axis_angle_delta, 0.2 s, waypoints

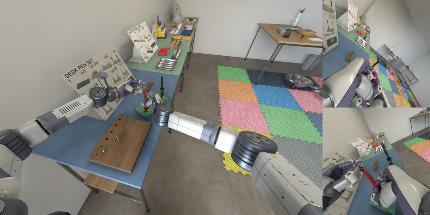R 655 221 872, 29 85 -43, 95 -32 1, 1, tips 18 34 106, 18 56 108, 7 45 64, -10 42 58, -22 41 52. L 654 209 959, 17 -97 -14, -98 -18 6, 1, tips 18 -34 106, 19 -56 109, 7 -44 67, -10 -42 59, -22 -40 53. Head 12 44. Camera 131 17 1348, 71 15 -69, 20 -98 0

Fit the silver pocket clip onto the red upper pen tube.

right position: 0.0 0.0 0.0; gripper: 0.0; thumb: 0.0 0.3 -0.2; index: 0.1 -0.4 -0.2; middle: 0.0 0.0 0.0; ring: 0.0 0.0 0.0; little: 0.1 -0.1 0.0
left position: 0.0 0.1 0.0; rotation: -0.19 0.98 0.06 0.3; gripper: 0.1; thumb: 0.0 -0.3 -0.2; index: 0.0 0.3 -0.2; middle: 0.0 0.0 0.0; ring: 0.0 0.1 0.0; little: 0.0 0.1 0.1
